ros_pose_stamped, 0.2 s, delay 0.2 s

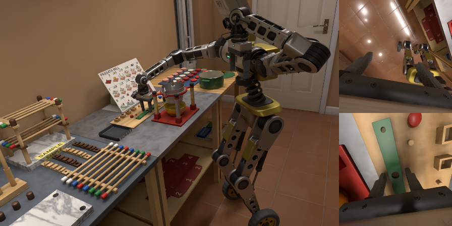R 539 -334 26, -3 -3 -100, 69 -73 0, 48. L 240 300 391, 0 0 -100, -8 -100 0, 110. Base. Camera 762 1197 709, -21 -88 -43, -95 28 -10
right_pose: {position: {x: 0.5388, y: -0.3338, z: 0.0258}, orientation: {x: 0.929, y: 0.370, z: -0.019, w: 0.008}}
right_gripper: {position: 0.0475}
left_pose: {position: {x: 0.2400, y: 0.2996, z: 0.3906}, orientation: {x: 0.999, y: -0.038, z: -0.001, w: 0.000}}
left_gripper: {position: 0.1100}
base: {forward: 0.0000, left: 0.0000, turn_left: 0.000}

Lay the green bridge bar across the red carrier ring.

right_pose: {position: {x: 0.5384, y: -0.3336, z: 0.0254}, orientation: {x: 0.929, y: 0.370, z: -0.018, w: 0.007}}
right_gripper: {position: 0.0075}
